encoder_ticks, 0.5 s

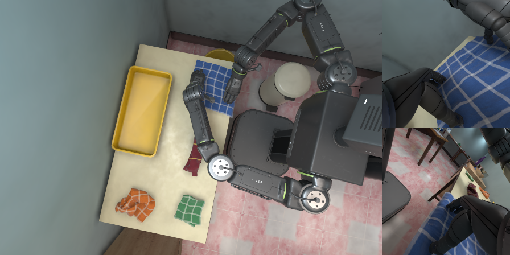R joints 77 65 -92 126 99 -49 -43, 379 -139 11, 7 2 -100, -6 100 2, 81, tips 13 -6 103, 17 89 104, 3 89 105, -11 89 102, -24 87 86. L joints 84 4 -97 64 109 -48 -35, 534 -137 11, 0 -2 -100, -6 100 -2, 81, tips 13 6 103, 18 -88 105, 3 -89 105, -11 -89 102, -23 -87 86. Torso joints 588. Base. Camera 499 146 995, 2 -7 -100, -96 -27 0
2923,2791,1006,3479,3174,1488,1563,81,13,-6,103,17,89,104,3,89,105,-11,89,102,-24,87,86,3005,2091,948,2781,3285,1503,1649,81,13,6,103,18,-88,105,3,-89,105,-11,-89,102,-23,-87,86,588,0,0,2048

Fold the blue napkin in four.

2955,2839,1029,3497,3167,1505,1690,48,12,12,105,17,70,106,3,70,105,-10,69,102,-23,74,92,3081,2165,895,2929,3223,1589,1870,50,13,-11,104,17,-74,105,4,-69,105,-11,-69,102,-23,-75,92,587,0,0,2048
